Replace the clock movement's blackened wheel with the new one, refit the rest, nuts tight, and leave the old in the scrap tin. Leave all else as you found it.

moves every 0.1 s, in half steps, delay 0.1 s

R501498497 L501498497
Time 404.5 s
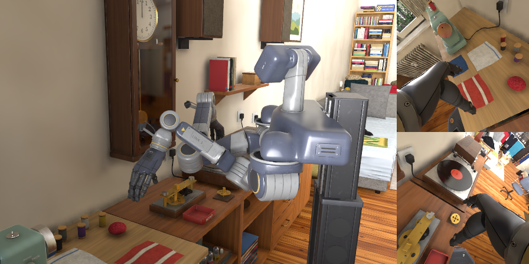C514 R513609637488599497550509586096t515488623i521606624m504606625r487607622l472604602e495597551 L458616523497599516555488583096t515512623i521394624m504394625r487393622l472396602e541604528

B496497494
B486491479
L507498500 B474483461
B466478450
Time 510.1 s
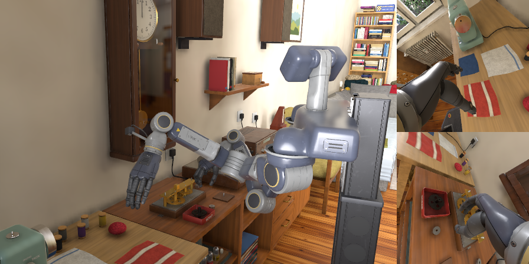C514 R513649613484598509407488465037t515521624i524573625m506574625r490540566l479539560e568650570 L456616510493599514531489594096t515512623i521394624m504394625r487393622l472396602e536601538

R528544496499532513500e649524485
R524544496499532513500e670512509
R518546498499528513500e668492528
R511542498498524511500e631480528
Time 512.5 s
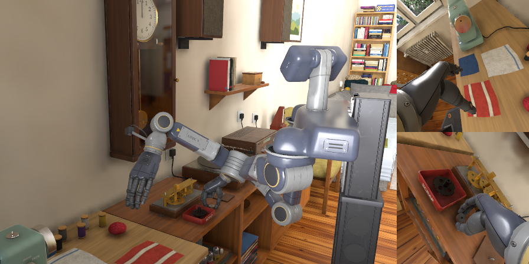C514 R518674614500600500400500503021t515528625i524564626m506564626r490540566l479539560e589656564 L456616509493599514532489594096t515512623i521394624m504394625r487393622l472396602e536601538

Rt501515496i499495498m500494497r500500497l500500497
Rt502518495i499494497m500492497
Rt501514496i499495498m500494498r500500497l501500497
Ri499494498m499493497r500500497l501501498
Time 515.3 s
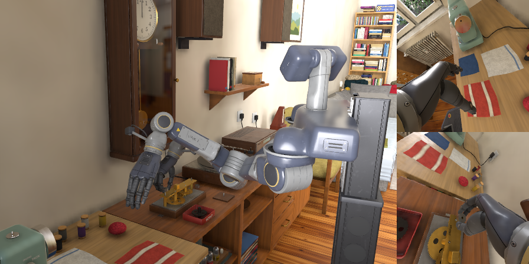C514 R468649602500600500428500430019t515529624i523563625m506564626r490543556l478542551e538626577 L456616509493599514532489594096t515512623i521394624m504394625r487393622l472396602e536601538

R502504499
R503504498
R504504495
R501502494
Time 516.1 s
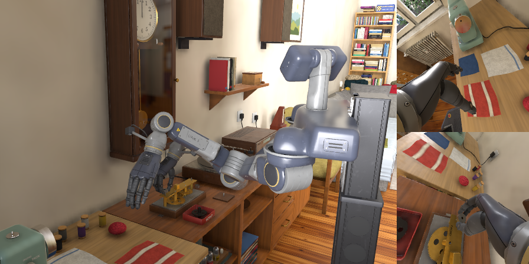C514 R467651602500600500428500431019t515529624i523562625m506563625r490543556l478542551e539626578 L456616509493599514532489594096t515512623i521394624m504394625r487393622l472396602e536601538

R504502499
R505502497t501513496
R504500495
R502500496t500513496
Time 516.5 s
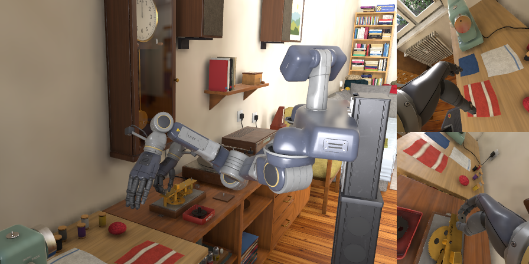C514 R468651602500600500428500431019t515529624i523563625m506564625r490543556l478542551e539627577 L456616509493599514531489594096t515512623i521394624m504394625r487393622l472396602e536601538

R500500500
R500500500
hold
hold
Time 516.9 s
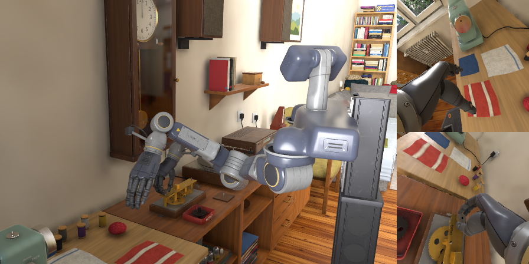C514 R468652602500600500428500431019t515529624i523563625m506564625r490543556l478542551e539627577 L456616509493599514532489594096t515512623i521394624m504394625r487393622l472396602e536601538

R501504497
R502508499500508500500
R502506499500544500500
R499500498500580500500t501515496i499494498e528538441
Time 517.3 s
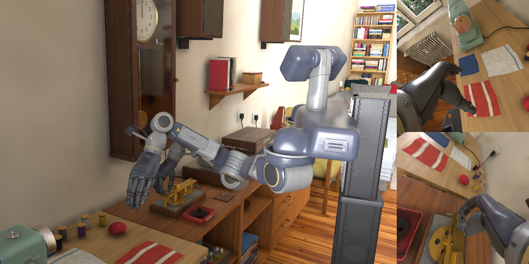C514 R468653602500600500426500432019t515529624i523562625m506563625r490543556l478542551e540627577 L456616509493599514532489594096t515512623i521394624m504394625r487393622l472396602e536601538

R500500500500596500500t502517495i499493498m500492497
R500502500502602499500t502519495m500491497
R500502500502602499500
R500500500500600500500t502519494
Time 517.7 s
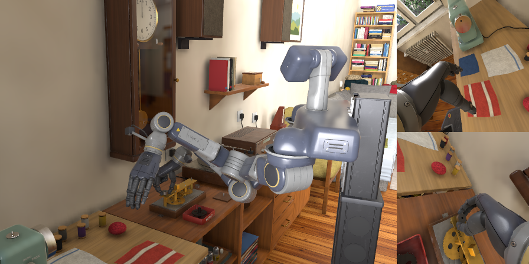C514 R467653601500600500400500494018t514529624i524562625m506563625r490543556l478542551e547636564 L456616509493599514531489594096t515512623i521394624m504394625r487393622l472396602e536601538

R500502500500600500500e513500451
R502502499502602499500
R503502501502602499500
R503502501502600499500
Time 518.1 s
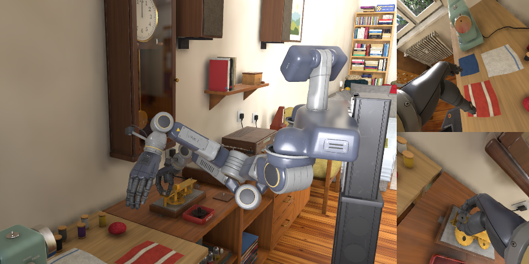C514 R467653601500600499424500565018t514530624i524562625m507564625r490543556l478542551e550636553 L456616509493599514531489594096t515512623i521394624m504394625r487393622l472396602e536601538

R503502501502600499500
R503502501502594499500t502514496i499494498m499493497
R503500501502558499500t501505499i500498499m500497499
R503500501499520498500t500499500i500501500m500501500
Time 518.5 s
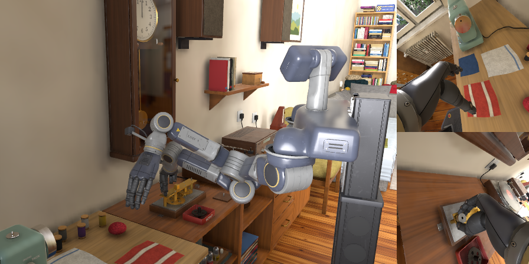C514 R467653602499600500488500599018t514530624i524562625m506564625r490543556l478542551e542627550 L456616509493599514532489594096t515512623i521394624m504394625r487393622l472396602e536601538

R504500499499504498500t500498500i500503500m500502500
Rt500497500i500504500m500503500
R503500501500500500500t500496500i500504500m500504500
Rt501496500i500505500m500504500r500498503l500498504
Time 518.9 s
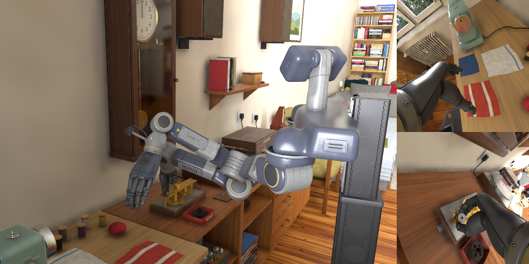C514 R467653602500600500497500600023t514527624i524565625m506566625r490543556l478542551e540625551 L456616509493599514532489594096t515512623i521394624m504394625r487393622l472396602e536601538

Rt501498500r500497504l500499503
Rr500498506l501498506
Rl501499503
R502498499500492500500t500496500i500504500m500504500r500500502l500500502
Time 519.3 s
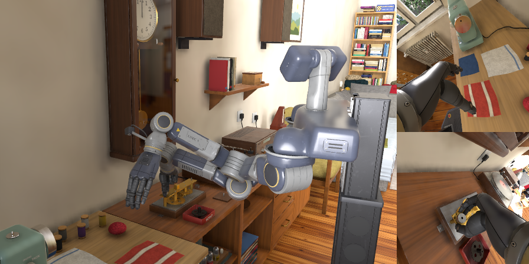C514 R467653602500600500497500600031t515524624i524569625m506570625r490540560l478540554e540625551 L456616509493599514532489594096t515512623i521394624m504394625r487393622l472396602e536601538

R502498499500458500500t500494500i500507500m500507500r500500502l500500502
R503496498500420500500m500506500r500500502
R503496498500404500500
R503498501500400500500r500500502l501500502
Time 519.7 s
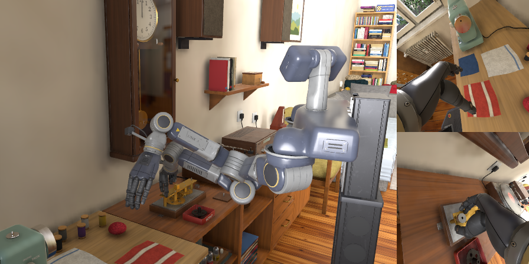C514 R467653602500600500466500594041t515519624i524575625m506575625r490540563l478539557e545631551 L456616509493599514532489594096t515512623i521394624m504394625r487393622l472396602e536601538

R503498501500400500500r500500502
R502498499500400500500
R500498500498400501500
R503500501498400501500
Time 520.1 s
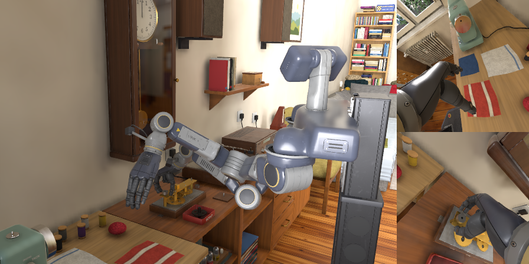C514 R467653602501600500410500544043t515518624i524577625m506576625r490540566l479539559e550637556 L456616509493599514532489594096t515512623i521394624m504394625r487393622l472396602e536601538

R503500501500400500500
R502500499500400500500
R502498499498400501500
R502498499498406501500
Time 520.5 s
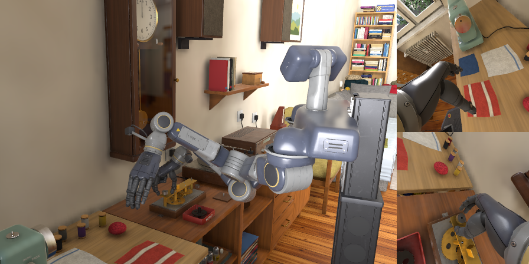C514 R467653602500600501405500470043t515518624i524577625m506576625r490541566l479539559e545634569 L456616509493599514532489594096t515512623i521394624m504394625r487393622l472396602e536601538

R503498501500442500500
R504498499500480500500
hold
hold
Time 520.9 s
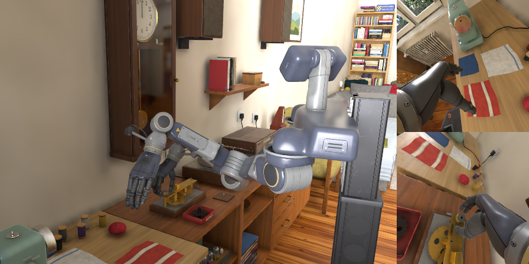C514 R467653602500600500428500431043t515518624i524577625m506576625r490541566l479539559e540627578 L456616510493599514532489594096t515512623i521394624m504394625r487393622l472396602e536601538

R488498486
R479500476
R488500472
R503498472e499502481
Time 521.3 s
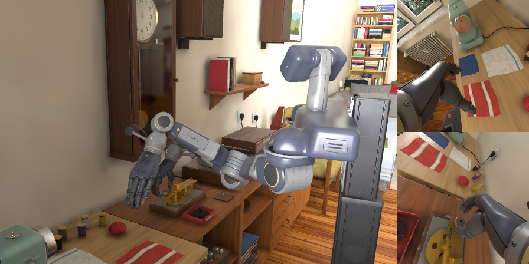C514 R465653600500600500428500431046t515515625i524577625m506576625r490541566l479539559e539627577 L456616510493599514532489594096t515512623i521394624m504394625r487393622l472396602e536601538

R500498471
R491498472t502508500
R482500476t502511499
R474498486500500500500t499513499
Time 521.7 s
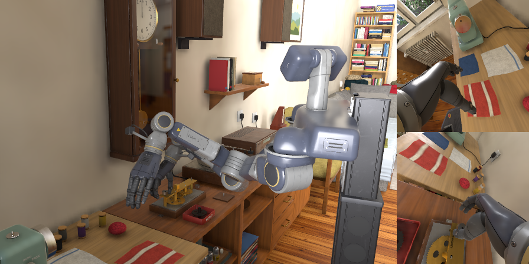C514 R465653595500600500427500431052t516509625i524577625m506576625r490541566l479539559e539627574 L456616510493599514532489594096t515512623i521394624m504394625r487393622l472396602e536601538

R474498501t496514499
R477498513t493509499
R487500523t492504499
R496498527t493499500
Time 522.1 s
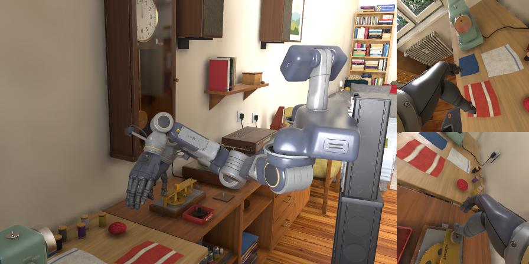C514 R459653593500600500427500431037t519524624i524577625m506576625r490541566l479539559e537624575 L456616509493599514531489594096t515512623i521394624m504394625r487393622l472396602e536601538

R508498526t496496500
R516500521t498493501
R524500511t500492501
R528500503t502490501
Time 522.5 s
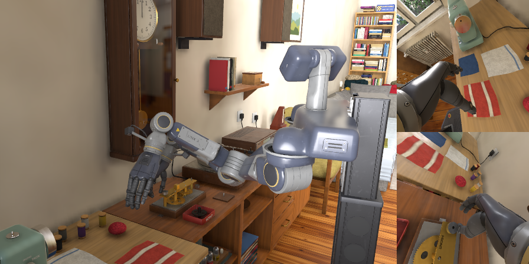C514 R459653599500600500428500431035t511526623i524577625m506576625r490541566l479539559e536623578 L456616509493599514531489594096t515512623i521394624m504394625r487393622l472396602e536601538

R531500492t505489502
R526500481t508491502
R514500471t510496501
R503498469t510501501
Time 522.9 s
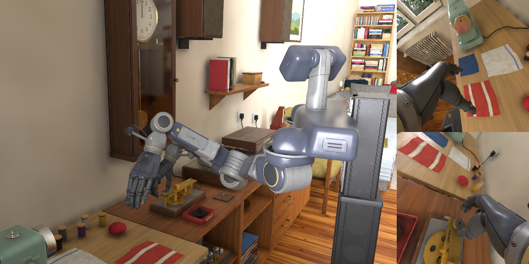C514 R465653599500600500428500431049t509513624i524577625m506576625r490541566l479539559e539627576 L456616510493599514532489594096t515512623i521394624m504394625r487393622l472396602e536601538

R491500472t508505500
R482500476t505508500
R478498488t500508499
R477498501t497509499
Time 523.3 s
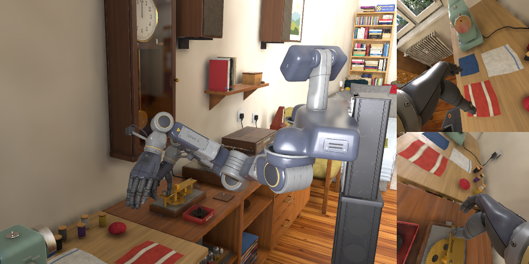C514 R463653593500600500427500431051t521510625i524577625m506576625r490541566l479539559e539627574 L456616509493599514532489594096t515512623i521394624m504394625r487393622l472396602e536601538

R480498513t494508499
R484498523t492505500
R494498528t490501500
R506500530t489496501
